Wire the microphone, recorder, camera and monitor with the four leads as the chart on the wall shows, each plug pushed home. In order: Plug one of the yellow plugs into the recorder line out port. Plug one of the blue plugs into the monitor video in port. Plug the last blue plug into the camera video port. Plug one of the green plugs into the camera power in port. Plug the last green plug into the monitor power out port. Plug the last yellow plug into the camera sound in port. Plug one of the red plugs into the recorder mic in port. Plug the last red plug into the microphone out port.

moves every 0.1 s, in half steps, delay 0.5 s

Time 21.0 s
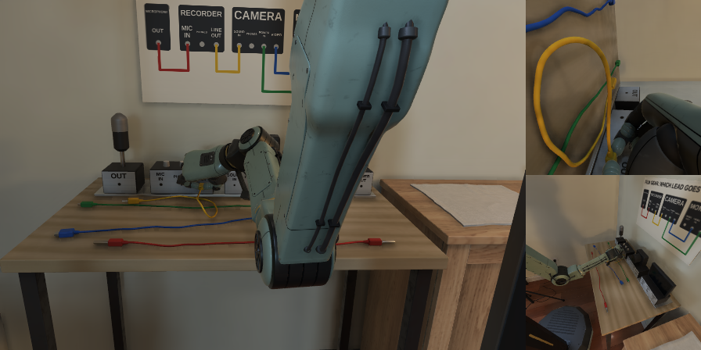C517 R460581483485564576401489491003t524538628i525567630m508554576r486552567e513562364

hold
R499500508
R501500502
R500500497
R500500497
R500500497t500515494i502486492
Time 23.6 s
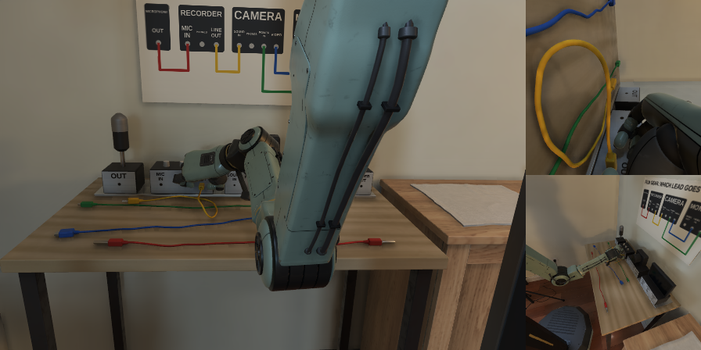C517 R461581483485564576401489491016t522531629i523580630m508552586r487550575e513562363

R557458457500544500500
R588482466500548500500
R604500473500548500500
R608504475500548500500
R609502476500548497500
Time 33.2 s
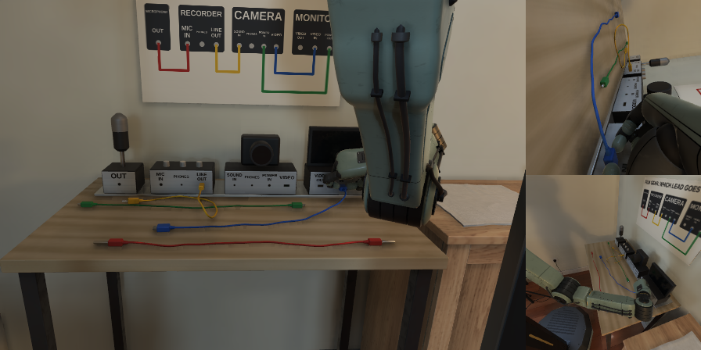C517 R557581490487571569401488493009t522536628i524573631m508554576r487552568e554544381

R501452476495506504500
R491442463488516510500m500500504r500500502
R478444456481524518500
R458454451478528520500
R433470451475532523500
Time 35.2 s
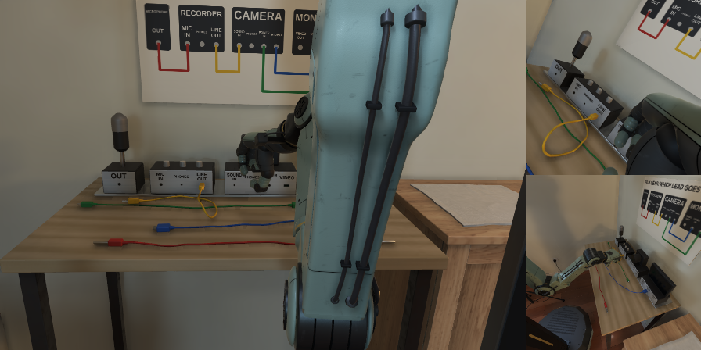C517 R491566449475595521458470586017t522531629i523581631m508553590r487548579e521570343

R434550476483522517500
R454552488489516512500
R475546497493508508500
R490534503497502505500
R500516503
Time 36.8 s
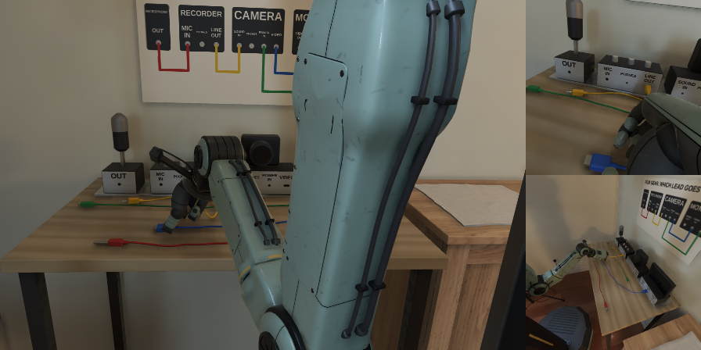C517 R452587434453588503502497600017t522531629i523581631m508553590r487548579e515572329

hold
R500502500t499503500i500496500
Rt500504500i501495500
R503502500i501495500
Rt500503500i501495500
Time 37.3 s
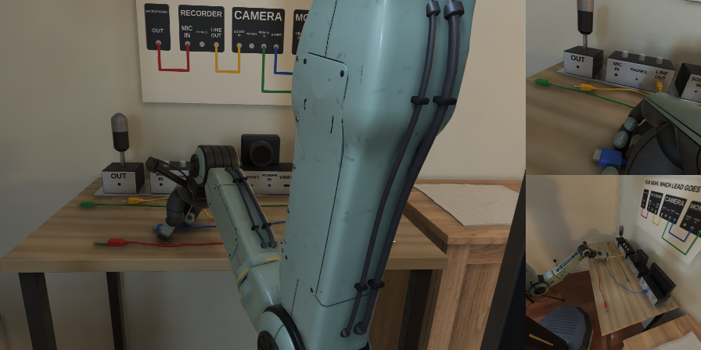C517 R449591434453588502498497600017t523531628i523581631m508553590r487548579e515572329

R503502500t499502500i500495500
R504498502t499502500i500495500
R505476503500504500500t499503500i500495500
R511448507500510500500t500501499i501497498
R532432518500524500500t501508496i502492495m500500497r500500497
R555430527500538500500t502514493i503486491m500499496r500500496
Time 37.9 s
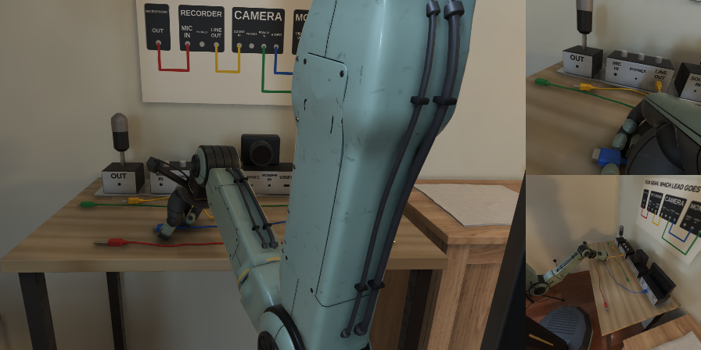C517 R450591434453588502498497600010t523535628i524576631m508553590r487548579e515572329

R565440533500546500500t502516493i503486492
R570454536499552498500t502517493i503484492m500500496r500500497
R574468538499552498500t501517493m500500496r500500497
R575476540502552499500i501483491m500500496r500500497
R577484541500552497500m500500496r500501497
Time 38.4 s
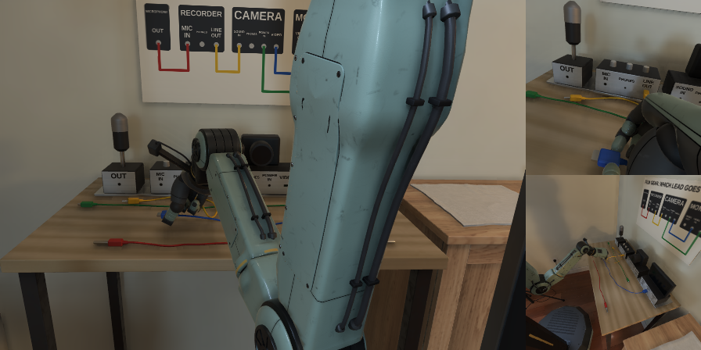C517 R454581436453588506508497600007t523536628i524571630m508553589r487548579e514571332

R578490540499552498500m500500496r500501497
R579496541499554498500
R579502544500554497500t502517492m500500497r500501497
R579508541500552497500
R578514540500552497500m500501498r500501498
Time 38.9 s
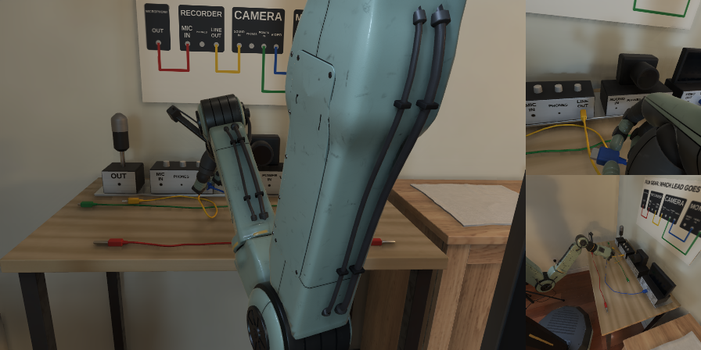C517 R473570447461588527552497585005t523538628i526571631m508552582r487548573e512570338

R577520541502554499500
R575526542502552499500m500502499r500502499
R570532546499548498500
R563536550499544498500
R546538551500534497500
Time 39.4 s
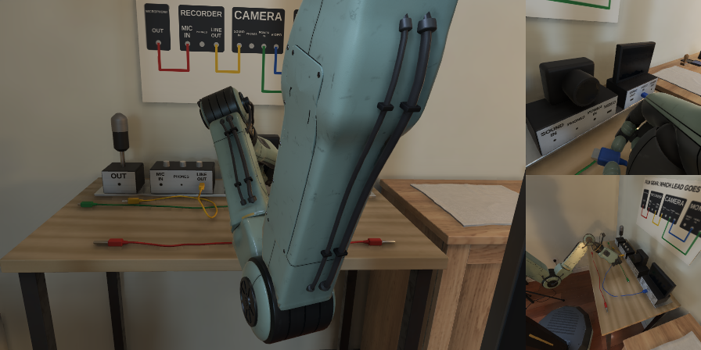C517 R496569458478588542586498550005t522538629i524572631m508552577r487550569e509568348

R529536549500522497500
R514526540500512500500
R504518527500506500500
R501510514
Rt503515493i503484491
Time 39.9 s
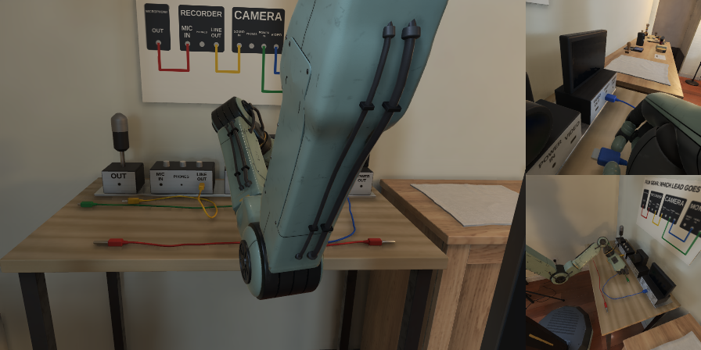C517 R516576471499588547600498506006t522538629i524572631m508554576r487552567e508562362

R500500500t502513493i502486492
Rt502509496i502490495m500500499r500500499
Rt501507497i502492496
R498500501498498501500
R498502507495496504500i501492496
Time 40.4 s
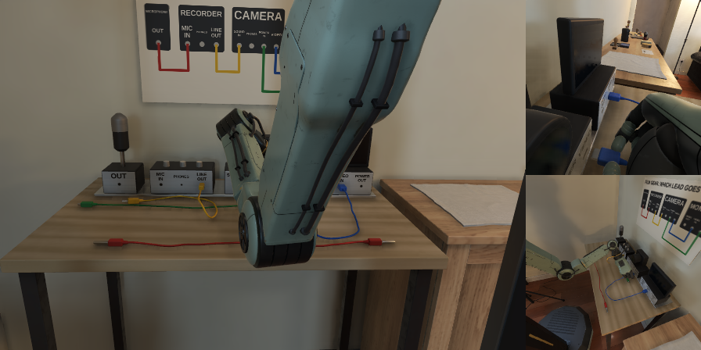C517 R520583480505588547600497495006t522538629i524572631m508554576r487552567e507558370

R498502510494494502500
R499500508
R499498511
R500500516
R501500514
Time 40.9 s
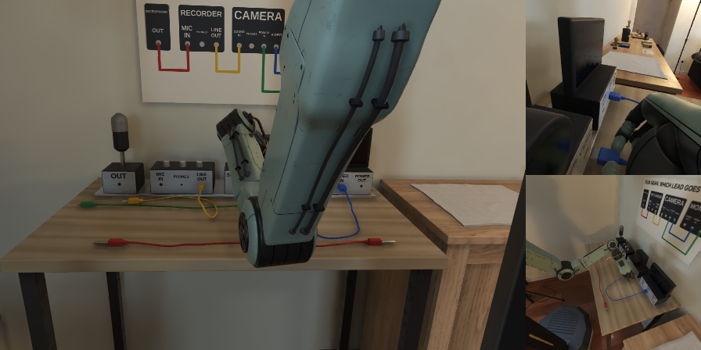C517 R520583480505588547600497496006t524538629i525571631m508554575r487552567e507558370

Rt501509496i502490495m500500501r500500501
Rt502511495i502489494
R498500507t503513495i503487493
Rt503514494i503485492
Rt503517492i503483490
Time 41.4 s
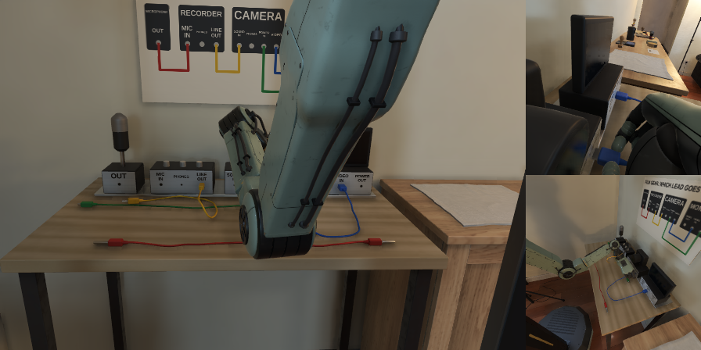C517 R520583483503590544600498498006t523538628i524572631m508554575r487552567e507556373

hold
R499500508
R498500510
R497500512
R497500515
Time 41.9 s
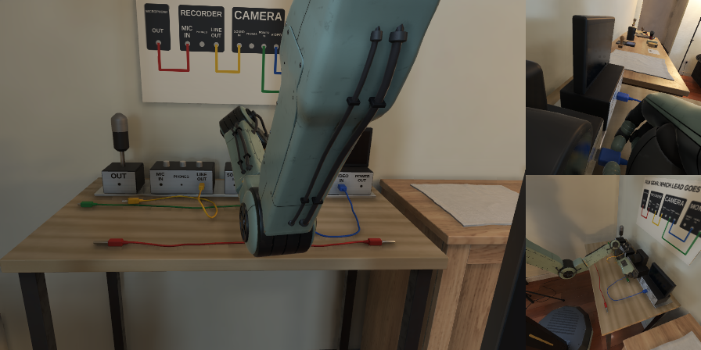C517 R520583484503590544600498498006t523538628i524571631m508554576r487552567e507555374

R498500520
R498502520
R497500518
R498500517
Rt504516493
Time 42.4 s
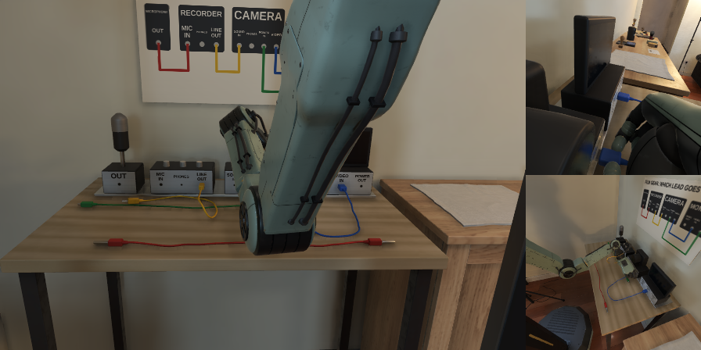C517 R520583484503590544600498498006t522538628i524572631m508554576r487552567e507555374

hold
hold
R498500507
R500500500
R500500497498500501500
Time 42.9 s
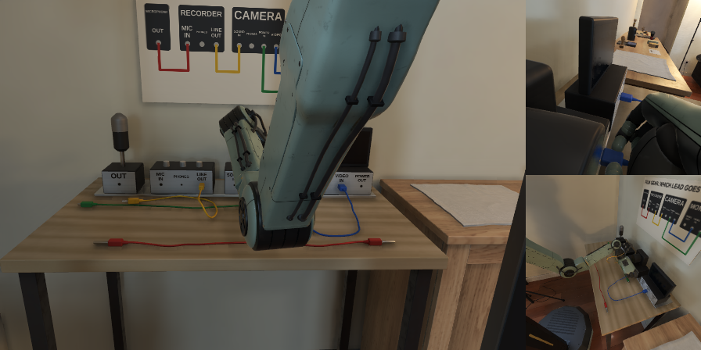C517 R520583486503590544600498498006t520538628i524572631m508554576r487552567e507554376

R499500496
Rt503515493i503484491
R500500497t502510496i502488494m500500499r500500499
Rt501508497i501491495
Rt501507498i501492496
Rt501506498i501493497
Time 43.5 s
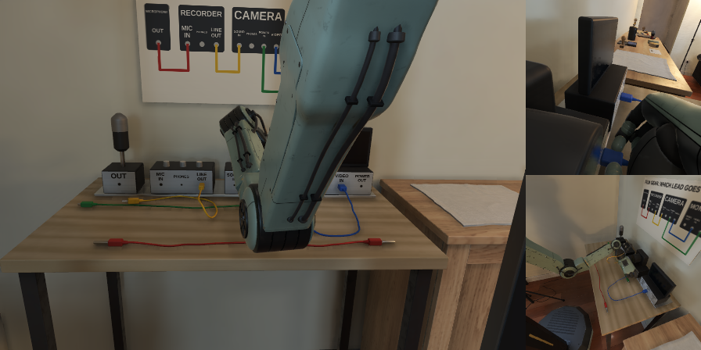C517 R520583486502590544600498498006t521538628i524572631m508554576r487552567e507555375

Rt501502499i501497499
Rt500499500i501500500
Ri500501500
Rt500499500
Rt500499500i499501500
Rt500496500i500503499
Rt500494502i499507499m500499504r500498504
Rt500496500m500499507r500498506
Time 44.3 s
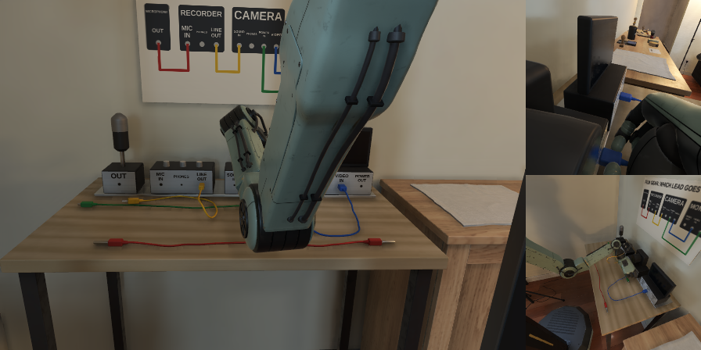C517 R520583485502590544600498498007t521537628i525572632m508554575r487552567e507555375

Rt501499500i499503500r500499508
R500496497t501502499m500500507r500499507
R500472487500496500500m499500507r500499506
R497446474500490500500t500502500m499500506r500498505
R476434460500478500500m500499504
R448434454502464499500m500500502
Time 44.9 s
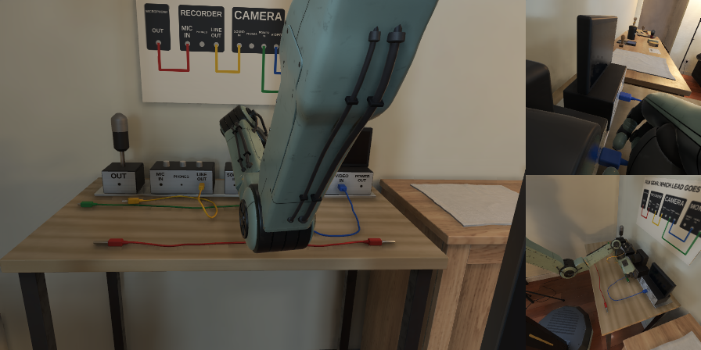C517 R520583485502590544600498498016t521531629i524579631m508553578r487550570e507555375

R416454462502460499500m500500501
R392476474500460500500m500500501
R378488482500460500500
R377492484501460502500
R377494484501462502500
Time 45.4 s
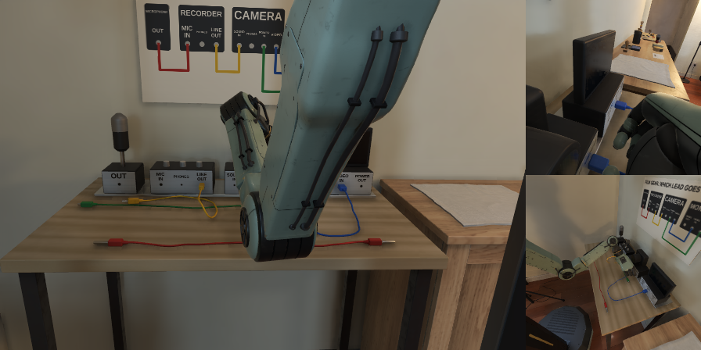C517 R518573480498590544600499507014t522533629i523579631m508553588r487548579e507557371

R378496485501462502500
R376496486500462503500
R376498486500462503500
R377502484501460502500
R377506484501460502500
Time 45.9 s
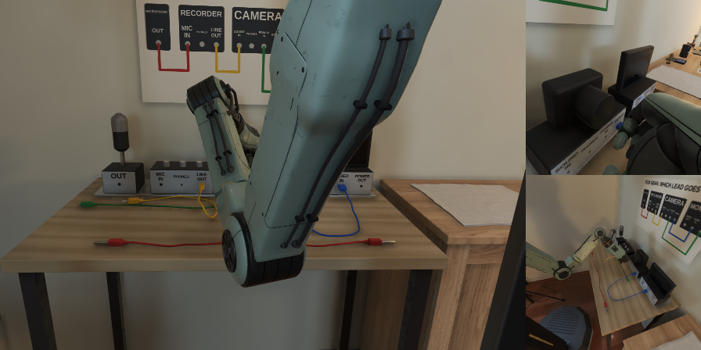C517 R488566472482589542590498543013t522534629i523579631m508552590r487548580e501561363

R376508486501462502500
R376512486500462503500
R378520485500460503500
R381526485501460502500
R385532487503464503500
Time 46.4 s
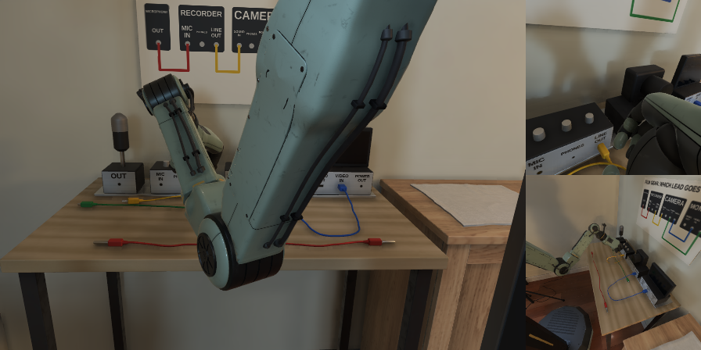C517 R454565468469589533569497572013t522534629i523579631m508552590r487548580e493560361

R393542491503466503500
R415550496501472502500
R440552502500480503500
R467546506500490503500
R485538507501496502500
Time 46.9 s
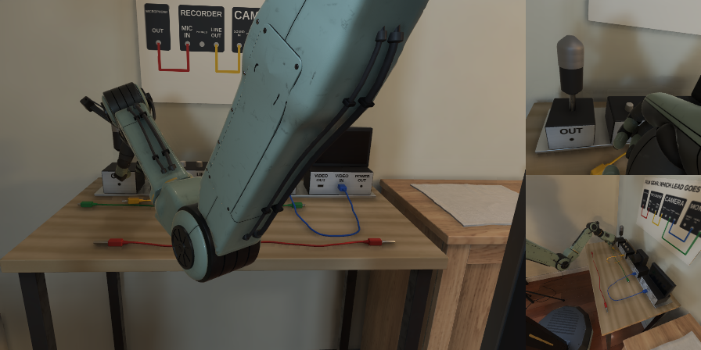C517 R416571463458589518535497594013t522534629i523579631m508552590r487548580e483555362

R497524505
hold
hold
hold
R487506503498504501500
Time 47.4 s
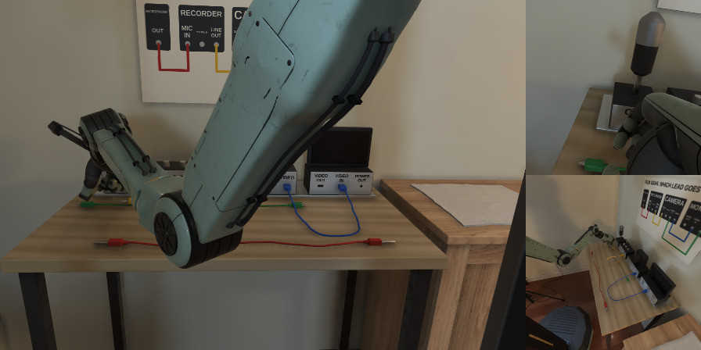C517 R399582463455589510517497599013t522534629i523579631m508552590r487548580e480553364

R477512506500510503500
R478518505501510502500
R484520503500506500500
R493516501
R498512501500502500500
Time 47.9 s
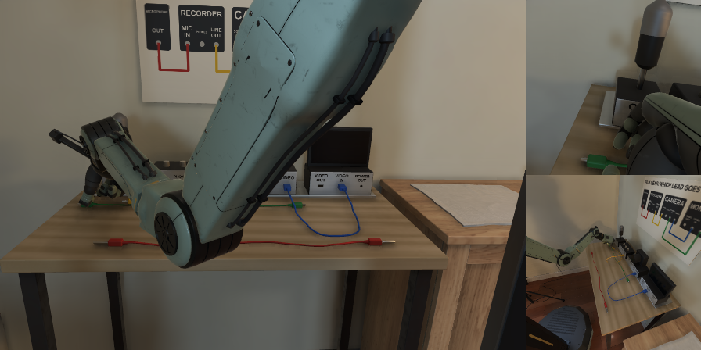C517 R398585463454588510516497599013t522534629i523579631m508552590r487548580e480553364

R500508500
hold
hold
Rt500503500i500496499
R503502500t500504501i501495500
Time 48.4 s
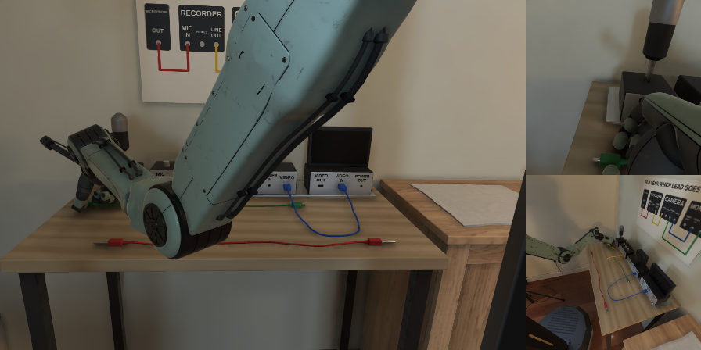C517 R394590464454588513522498597013t522534629i523579631m508552590r487548580e476550365

Rt500504500i501495500
R503502500i501495500
R503502500i500495500
R504496499t499501500i500495500
R509474498502504499500t499502500i500495500
R519448498503508497500t500503500i501495500
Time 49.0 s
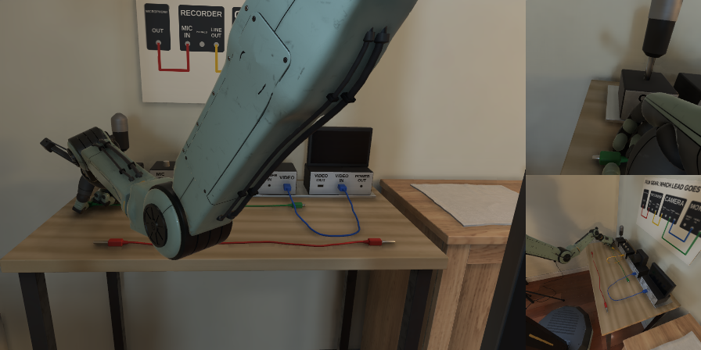C517 R394591464454588513523498597008t523537629i524576631m508552590r487548580e476550365

R546434496505516496500t501502499i501497498
R573430498507526492500t501508496i502491495m500500497r500501497
R591438501508534491500t502515492i503486490m500499496r500500496
R601450504508538491500t502516492i503485491
R605460506508538488500t501517492i502483490m500500496r500500497
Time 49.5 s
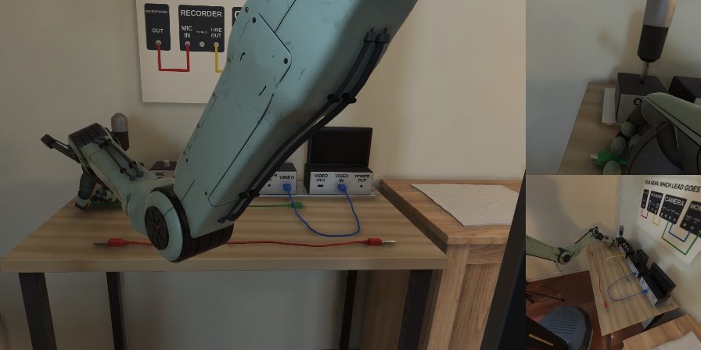C517 R396587464455588515525497597003t522539629i524569631m508552590r487548580e477551364

R609468508508538488500m500500496r500500497
R612478508508540488500m500500496r500500497
R613486507508540488500m500500496r500501497
R613492507508540488500m500500496r500501497
R613496507508540488500
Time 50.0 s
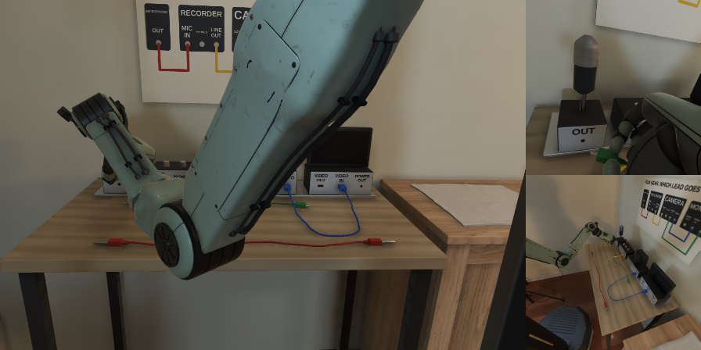C517 R422570465469589534553486584001t523540628i524568631m508552585r487548575e482556360

R613504507510540487500m500501497r500501497
R614508508510540487500
R613514507508540488500
R613520507508540488500m500501498r500501498
R612528508511540488500
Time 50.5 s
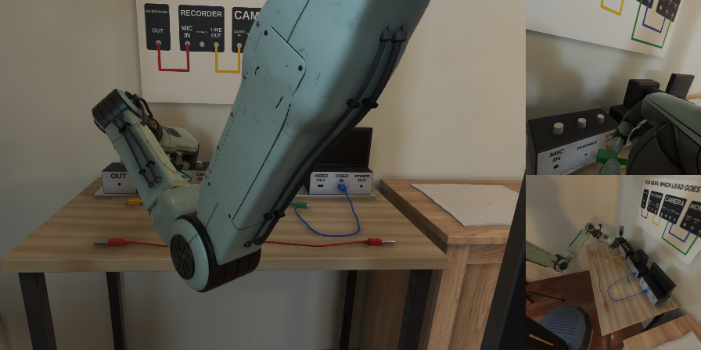C517 R450566467490588547576476561000t523540628i526568631m508552579r487549571e486558358

R607532509511540488500
R601538514508538488500
R589542521507534489500
R567542529505526493500
R546538535503518495500
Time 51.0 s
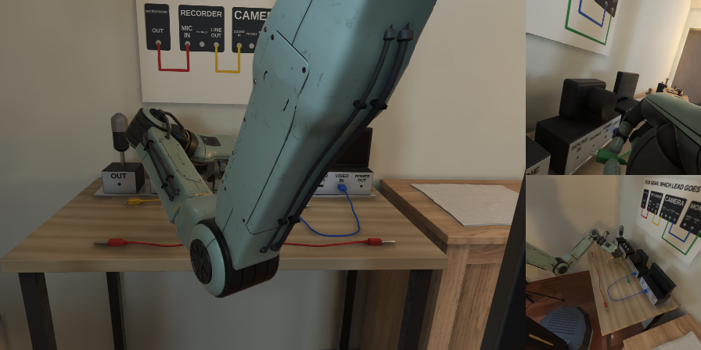C517 R483569469518583553589463528001t523540628i526568631m508553576r487551568e492560359

R525528534502510496500
R508518527502504499500
R501508514
hold
hold
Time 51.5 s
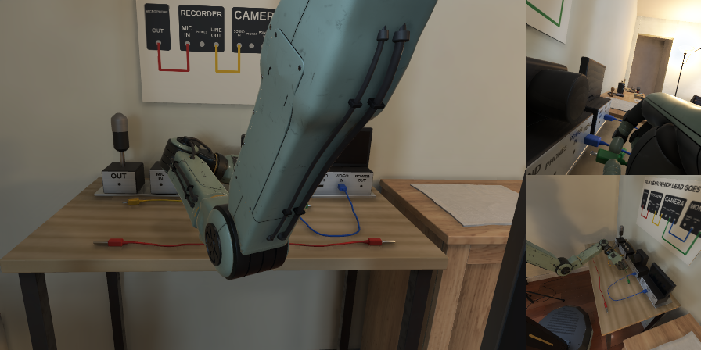C517 R507580475540577550589455498001t523540628i526568631m508554575r487551567e496558365

R501498502493504501500
R501498504486506498500
R499498508
R499500508497502500500
R498498514
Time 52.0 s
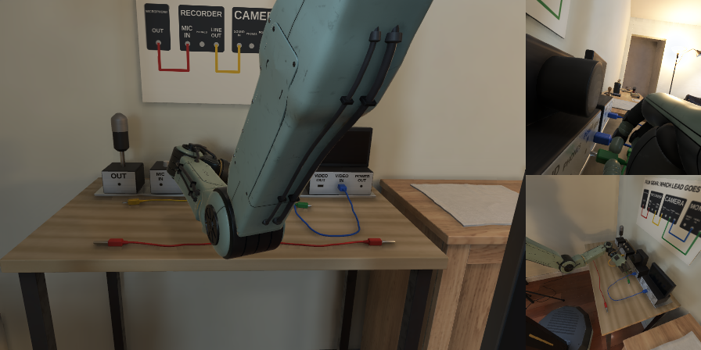C517 R509583479542576549589454494001t523540628i526568631m508554575r487551567e495554371

R497498515
R498500510t502517492r500501500
R498500507
hold
hold
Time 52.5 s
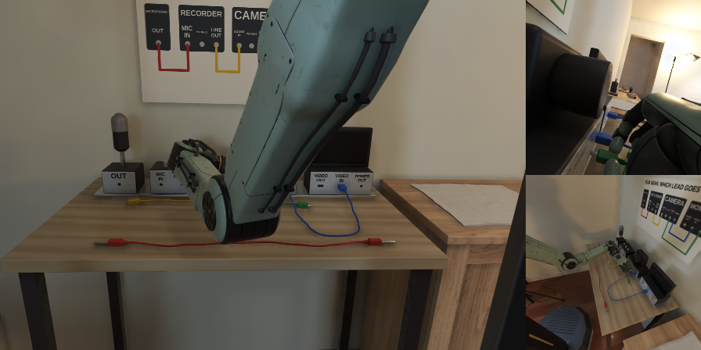C517 R509583481545579543588453494001t523541628i526568631m508554575r487551567e493550377

hold
hold
R497500512
R498500520
R498500522
R498502520
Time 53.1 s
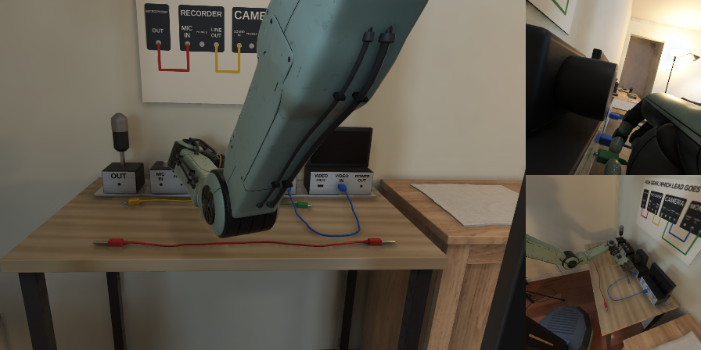C517 R509583482544579543588453494001t522541628i526568631m508554575r487552567e493550378

R498502517t505516492
hold
Rt505516492
hold
R499502511
R499502506
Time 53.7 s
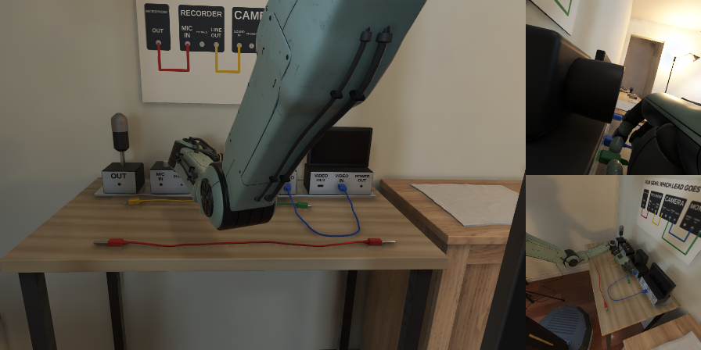C517 R509583484545578543588453494001t520541628i526568631m508554575r487552567e492547380

R500502500
R499500496
R501500494
hold
hold
Rt502512494i501486492
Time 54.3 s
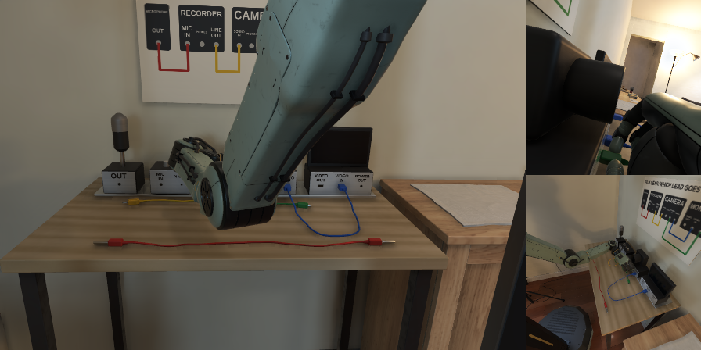C517 R509583484544578543588453494001t520541628i527568631m508554575r487552567e492548380

Rt501504498i500495497
R500500497t499500500i499500500
Rt499499500i497501500
Ri499501500
Rt500499500i500501500
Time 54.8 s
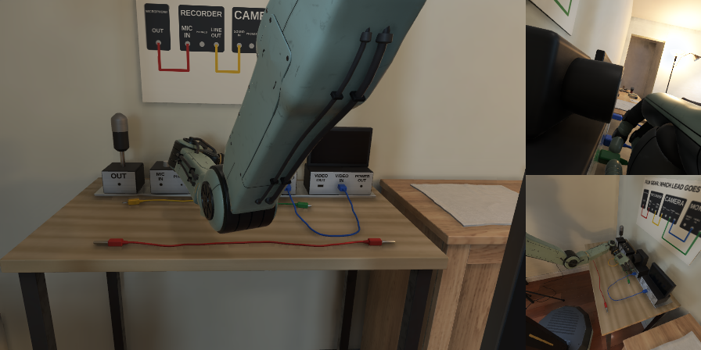C517 R509583484544579543588453494001t521541628i527568631m508554575r487552567e493548379

Rt500497500i500503500
Rt500494500i499509499m500499504r500498504
Rt501494500i498508499m500499507r500497507
Rt501498500i498504499m500501508r500497508
R499496498500498500500t501501500i498500499m500500507r500498507
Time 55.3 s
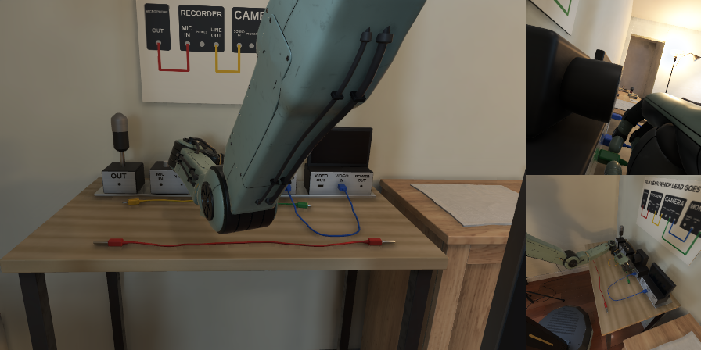C517 R509583484544579543588453494004t521539628i527569632m508554575r487552567e493549379

R501480492496492501500t500503501i498499500m500500507r500499506
R502460483490484500500t500502500r500500504
R502456480487474500500m500500503
R504462479484466500500m500500502
R507468479482464499500
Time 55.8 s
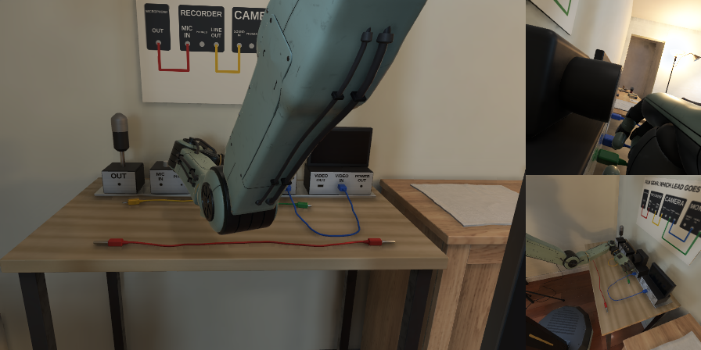C517 R509583483544579543588453495012t522534628i525577631m508554584r487548575e493549378

R509472480480458501500
R513478482477452500500
R522484482477450500500
R530492486477452500500
R537502488477452500500
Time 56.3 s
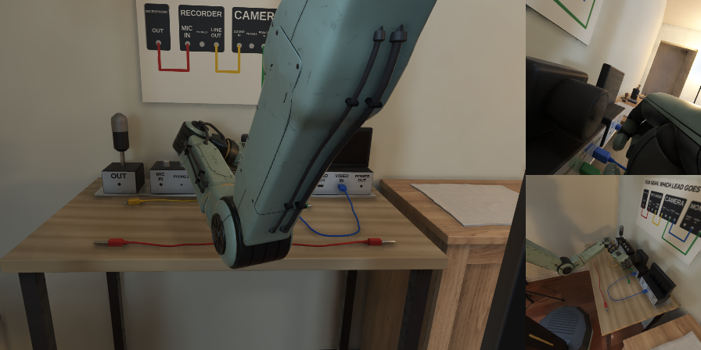C517 R509574479534584542587455520010t522536628i523577631m508553589r487548579e498557369

R539510492476450502500
R542512492476450502500
R543512493476452502500
R542516495477454500500
R537520496480456501500
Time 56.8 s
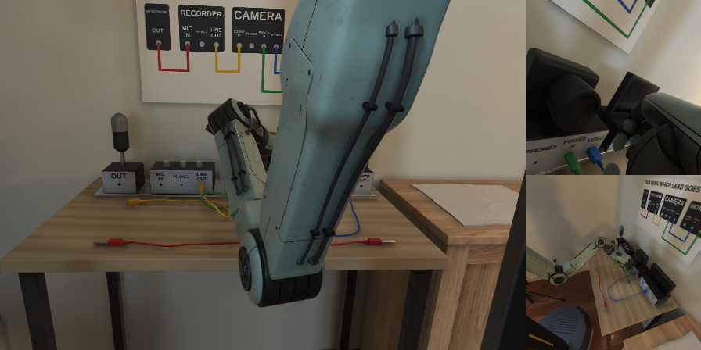C517 R514570474516593534568465565010t522536628i523577631m508553590r487548579e508564358

R530534502483464501500
R522546505486474501500
R512546508491486502500
R505536506497494500500
R500518503
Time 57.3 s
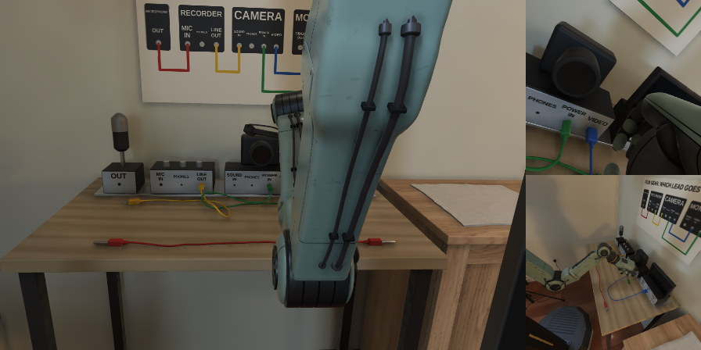C517 R525574471503599516530484594010t522536628i523577631m508553590r487548579e518565357

hold
hold
hold
R503516503t500498500i500502499
R502530506501500502500
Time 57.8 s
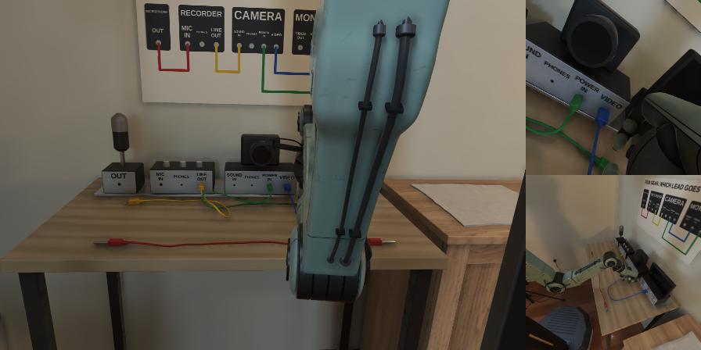C517 R529584472501600507513493599010t522536628i523577631m508553590r487548579e523564359

R501532502i500502500
R500522500
R500510500
hold
R500500500
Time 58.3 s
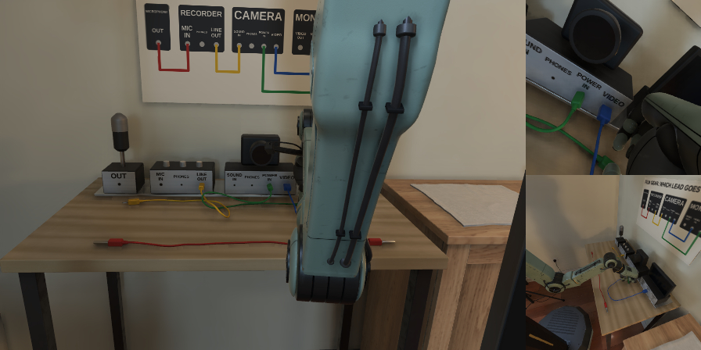C517 R529587473501600507513493599011t522536628i523578630m508553590r487548579e523564359

hold
Rt500501500i500498500
Rt500505500i500495500
hold
Ri500495500
Ri500495500
Ri500495500
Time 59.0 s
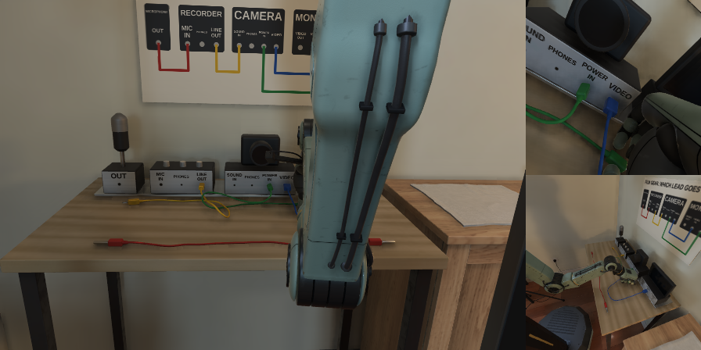C517 R529591473500600508513492599012t522535628i523579631m508553590r487548579e523565357

Rt500501500i501495500
Rt500502500i500499499
Rt501502499i501497498m500500499
Rt501505497i501494496m500499496r500500497
Rt502508495i502490495r500500496
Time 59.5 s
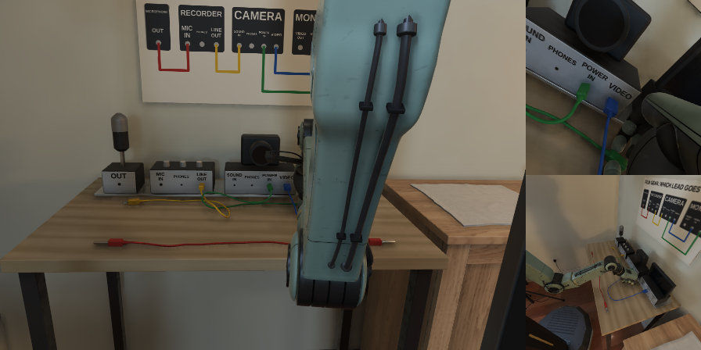C517 R529591473500600508513492599004t522540628i524572631m508553590r487548579e523565357

Rt501508496m500500496
Rt501509496i502491496m500500496r500500497
Rm500500496r500500497
Rt501510496m500500496r500500497
Rm500500496r500501497
